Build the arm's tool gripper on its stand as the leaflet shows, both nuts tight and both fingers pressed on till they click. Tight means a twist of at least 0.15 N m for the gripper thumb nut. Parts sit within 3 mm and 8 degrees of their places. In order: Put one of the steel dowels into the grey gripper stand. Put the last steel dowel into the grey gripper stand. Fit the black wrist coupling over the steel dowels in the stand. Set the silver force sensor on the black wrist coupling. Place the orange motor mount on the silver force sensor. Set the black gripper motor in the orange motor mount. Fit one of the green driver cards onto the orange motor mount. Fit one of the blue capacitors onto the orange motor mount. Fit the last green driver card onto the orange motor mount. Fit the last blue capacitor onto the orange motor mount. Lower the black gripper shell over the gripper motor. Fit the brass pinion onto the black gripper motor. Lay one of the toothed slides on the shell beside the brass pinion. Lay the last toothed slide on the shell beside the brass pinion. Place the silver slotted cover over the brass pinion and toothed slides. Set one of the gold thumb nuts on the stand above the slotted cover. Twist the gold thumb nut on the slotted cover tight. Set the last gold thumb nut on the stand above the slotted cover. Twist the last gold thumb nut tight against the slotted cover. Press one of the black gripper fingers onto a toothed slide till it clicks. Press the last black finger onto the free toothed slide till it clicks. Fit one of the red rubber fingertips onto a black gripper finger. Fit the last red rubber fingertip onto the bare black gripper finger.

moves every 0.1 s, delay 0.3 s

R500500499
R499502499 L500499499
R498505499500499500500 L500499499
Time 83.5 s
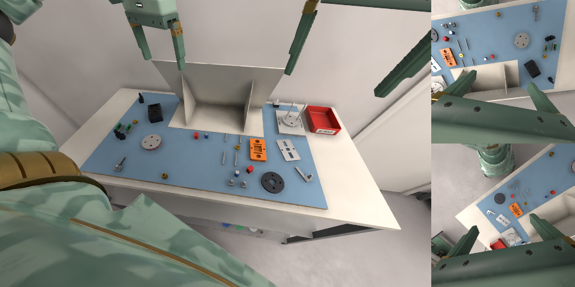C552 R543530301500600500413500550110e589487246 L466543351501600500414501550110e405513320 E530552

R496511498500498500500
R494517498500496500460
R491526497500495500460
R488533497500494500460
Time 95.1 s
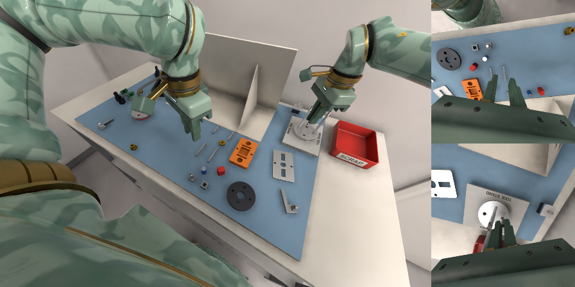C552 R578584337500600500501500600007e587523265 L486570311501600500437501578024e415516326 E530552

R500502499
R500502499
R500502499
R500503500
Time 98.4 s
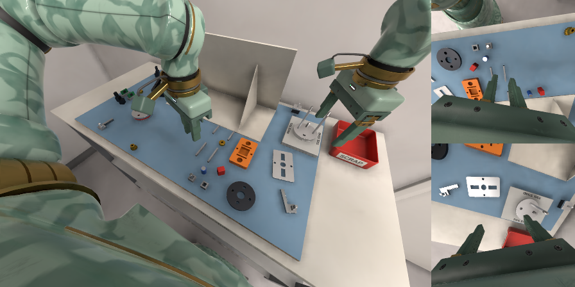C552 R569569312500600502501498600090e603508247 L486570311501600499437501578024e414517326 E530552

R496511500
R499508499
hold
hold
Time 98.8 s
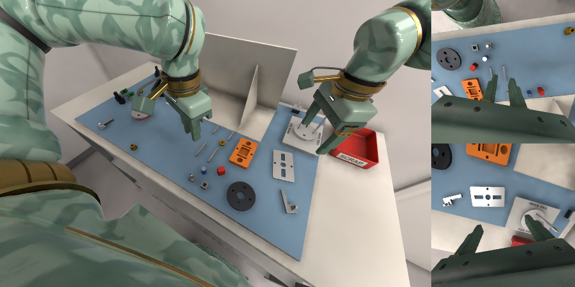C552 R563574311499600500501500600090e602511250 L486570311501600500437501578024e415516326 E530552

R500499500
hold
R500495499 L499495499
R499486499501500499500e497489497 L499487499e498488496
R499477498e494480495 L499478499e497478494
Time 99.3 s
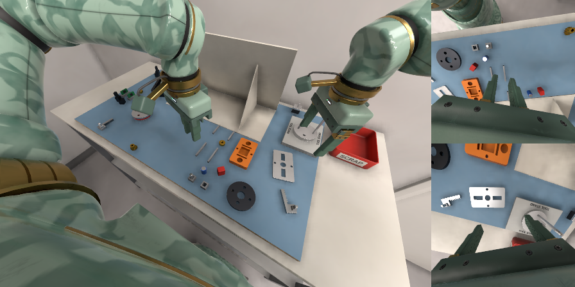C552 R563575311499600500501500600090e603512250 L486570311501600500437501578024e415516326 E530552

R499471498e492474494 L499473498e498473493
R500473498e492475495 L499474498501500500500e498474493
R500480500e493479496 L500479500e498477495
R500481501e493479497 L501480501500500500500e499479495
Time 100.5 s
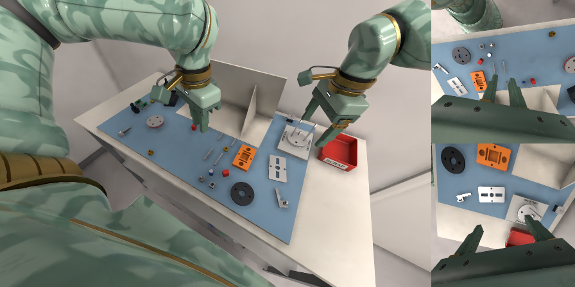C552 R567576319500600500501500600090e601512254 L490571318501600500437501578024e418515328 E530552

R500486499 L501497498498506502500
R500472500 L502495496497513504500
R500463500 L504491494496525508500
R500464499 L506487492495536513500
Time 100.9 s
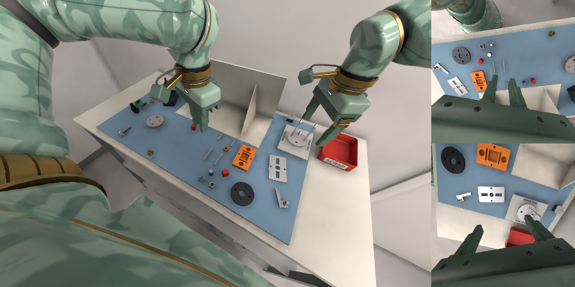C552 R567575319500600500501500600090e601512254 L490570318500600499438501579024e418515328 E530552

R500476499 L508484492496543516500
L509483493498545517500
L508483495501544517500
L508484496503542516500e541469488
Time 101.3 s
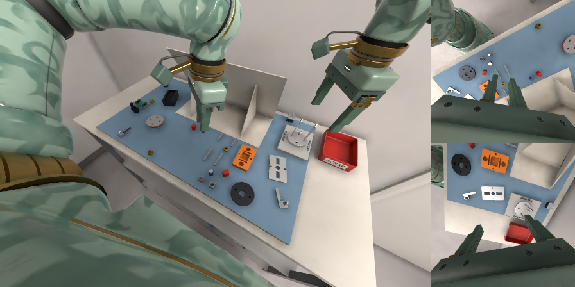C552 R567561319500600500501500600090e599505253 L492566316485599496474500597024e427512330 E530552

L506487497503533513500e530469485
L504491498503522509500e519480489
L502496500502511504500e509492495
hold
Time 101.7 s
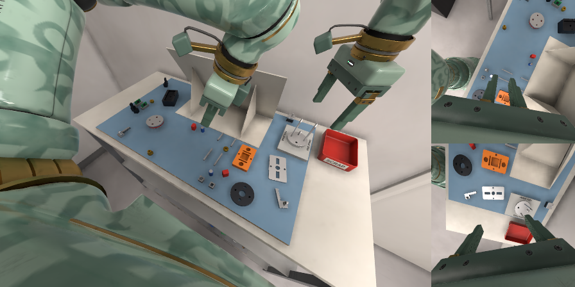C552 R567560319500600500501500600090e598504252 L496560314464592514536500593024e445502329 E530552

L500499500
hold
hold
B492500499
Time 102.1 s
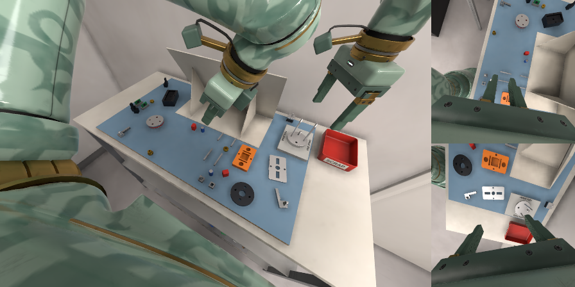C552 R567560319500600500501500600090e598504252 L497558314462590521549501587024e450496326 E530552

B477501498
R498498497501500500500 B463502497
B459503496
L498499497 B465503496
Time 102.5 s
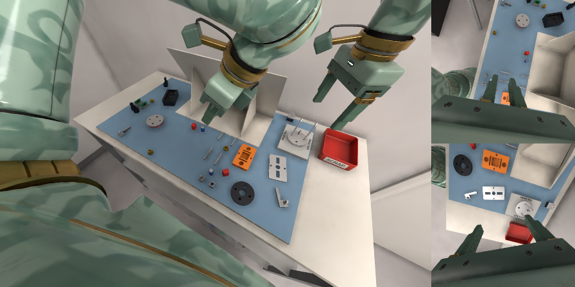C552 R567560319500600500501500600090e598503252 L496558314462590520549501587024e450496325 E530552

B480501498
hold
hold
hold
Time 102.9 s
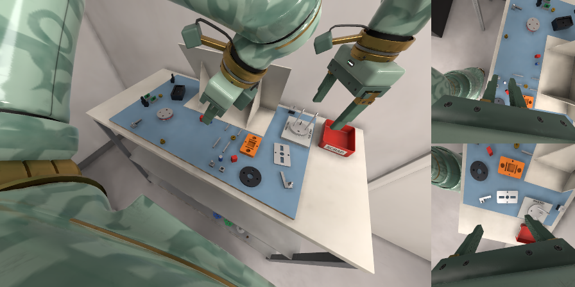C552 R567560319500600501501499600090e599504254 L497558314462590521549500587024e452496328 E530552

hold
hold
hold
hold
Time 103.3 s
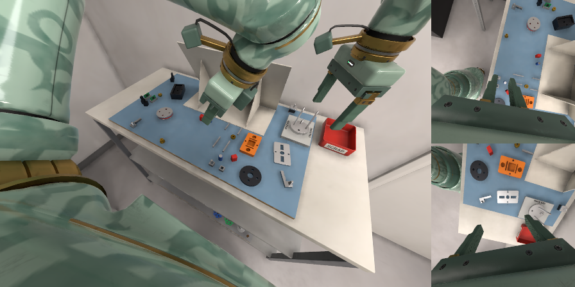C552 R567560319500600501501499600090e598504252 L497558314462590521549501587024e450496326 E530552

R500502500 L500502500e500498498
R500508500e502508502 L500508500e501497495
R500516500e504515503 L500515500e502501495
R501522500e507521504 L500521501e503507497
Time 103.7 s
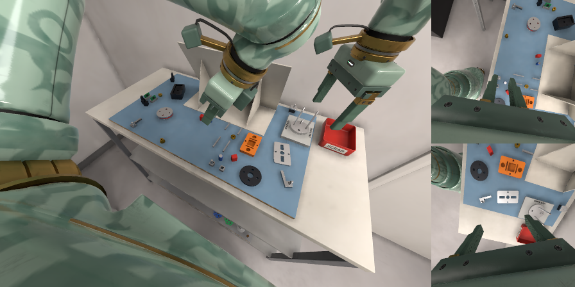C552 R567560319500600501501499600090e598504252 L497558314462590521549501587024e450496326 E530552

R500527500499500500500e508524505 L500526500499500500500e504511499
R500525500e507523505 L500525500e504513500
R500523500e507522504 L500522500e504514501
R500519500e507520503 L500519500e503514501
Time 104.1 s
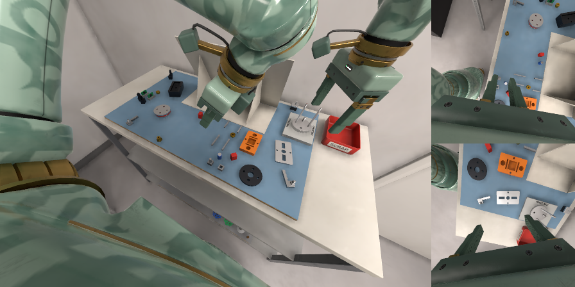C552 R566562317500600500502500600090e598503251 L495560312462590521549501587024e449491322 E530552

R499519499e507520504 L500519499e503514501
R499519499e507520504 L500519499e503515502
R500520499e507520504 L500520499e503515502
R500520500e508521504 L500520499e503515502
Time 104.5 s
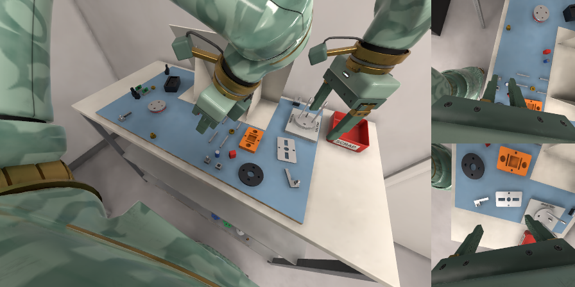C552 R564562314500600500502500600090e599504249 L493560309462590520549501587024e449487319 E530552

R500520499e508521504 L499520499e503515502
R499518499e507520504 L499518499e503514501
R499518499e507519504 L499518499e503514501
R499515499e507518503 L499516499e502512499
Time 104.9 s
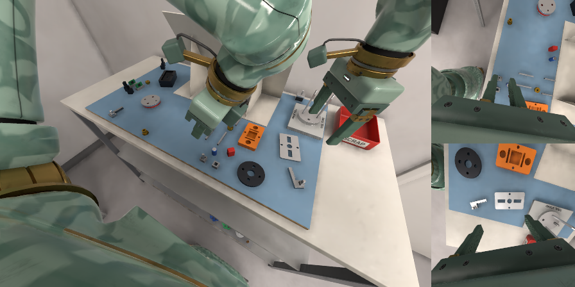C552 R562562310500600500502500600090e600503247 L491560304462590520549501587024e448485315 E530552

R499510498501500500500e506515502 L499510499501500500500e500509497
R499502498 L500503498e499503496
Le500499497
hold
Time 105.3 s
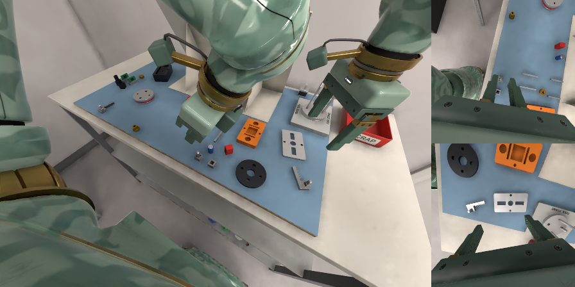C552 R559560305500600500502500600090e600503245 L488558300462590520549501587024e446481312 E530552

hold
hold
R502500493500501500500 L499509500e503510510
R504498483500503500500 L499518500e506518518
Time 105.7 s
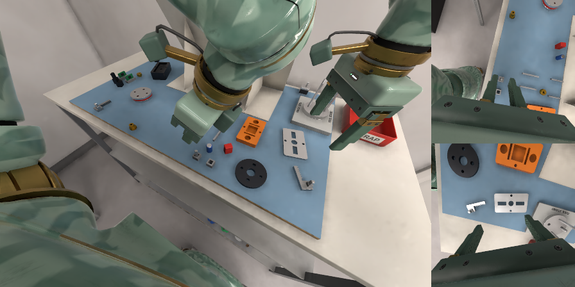C552 R558558304500600501501499600090e601502244 L488557299462590521549500587024e446480310 E530552

R509496469499506500500 L499525501e508520518
R513495456499509500500 L500524501
R515494449499511500500 L500515500
R514494450499510500500
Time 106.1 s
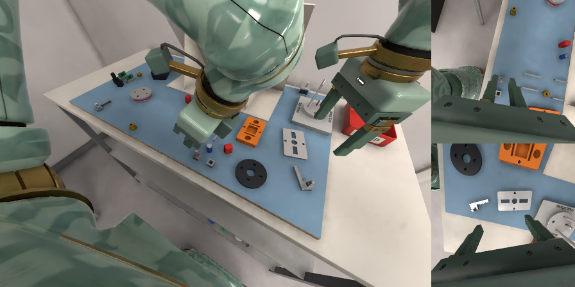C552 R560558300500600501504499600090e603502241 L488562299462590521549501587024e447484313 E530552

R510495462499507500500
R506497476499505500500
R503499488
hold
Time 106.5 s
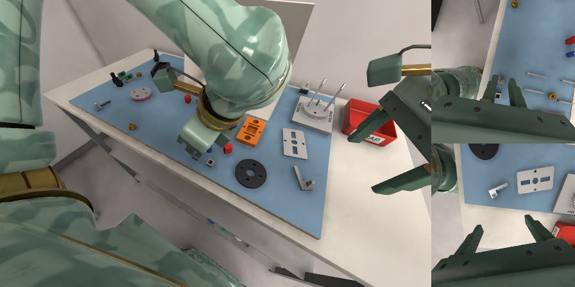C552 R566556280500600501518499598090e613502226 L488567300462590521549500587024e449488317 E530552

hold
hold
hold
hold
hold
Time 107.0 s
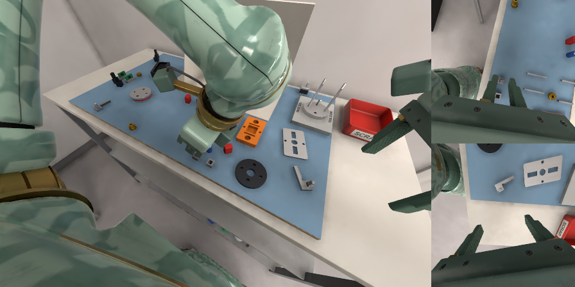C552 R567555276500600500521500598090e615502221 L488567299462590521549501587024e449488317 E530552

L499499499
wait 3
R498493496 L500506499
R495485491 L500511499500499500500
R490473483 L500514500500498500500
R486463476 L500514500500497500500
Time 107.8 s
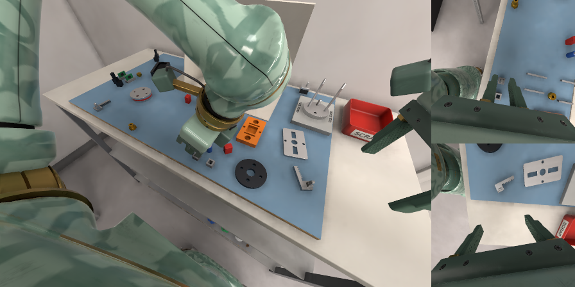C552 R567555276500600500521500598090e615502221 L488567299462590521549501587024e449488316 E530552

R484460473 L500509499
R484464473 L500504499500500499476
R488475479
R492486487
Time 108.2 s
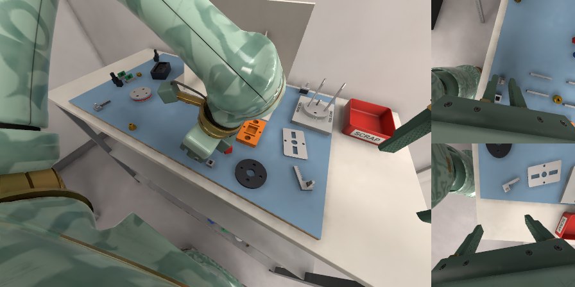C552 R563545270500600500521500598090e614497217 L488572299461590520546501589024e452491318 E530552

R497495494
R499498498
hold
hold
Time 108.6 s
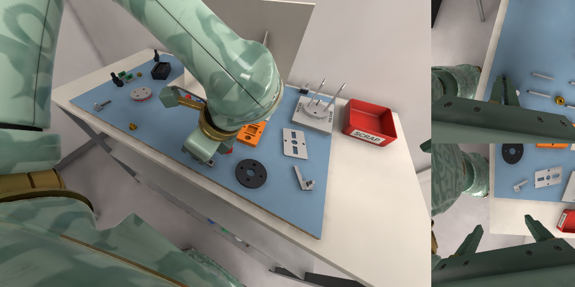C552 R559534261500600500521500598090e612492213 L488573299462590520546500589007e452491319 E530552

hold
L500494500
L500486500
L503477501500501500500
L509473503500503501500
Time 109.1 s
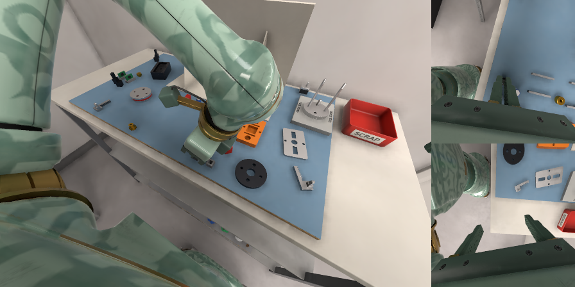C552 R558534261500600500521500598090e611492212 L488573299461590520546501589007e452491319 E530552

R500500499 L524480509500509501500
L539490515501515500500
L554497521501521500500
L564499525500526499500
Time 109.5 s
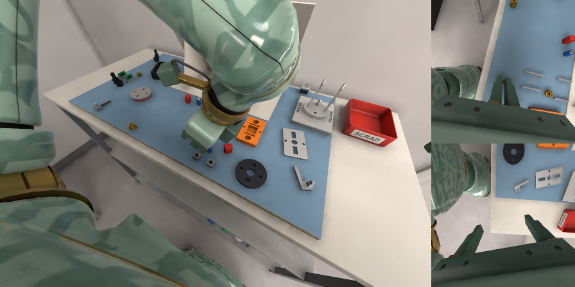C552 R558533261500600500521500598090e612492213 L491564301462590521549501587007e450487316 E530552

L568501526500528499500
L567501526501529499500e537533509
L565501525501530498500
L562501524501530498500
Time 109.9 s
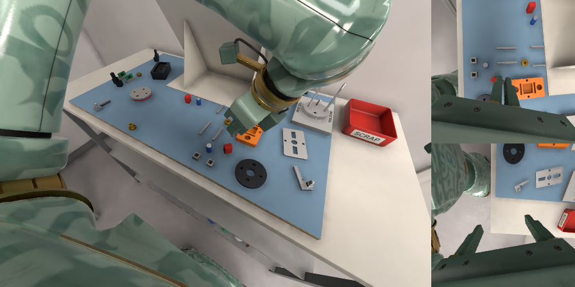C552 R558534261500600500521500598090e611492212 L514562309470590531574502567007e463491316 E530552

L558501523501530498500
L556501523501530499500
L553501522501530499500
L549501520501530498500
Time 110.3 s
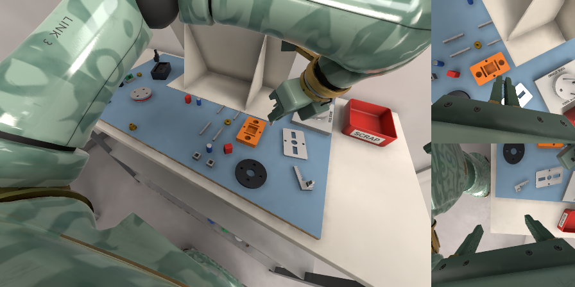C552 R559534261500600500521500598090e612492212 L540563320486591540595501532007e478505319 E530552

L546501518501530498500
L542501517501529498500
L536501515501527498500
L528502512501523498500
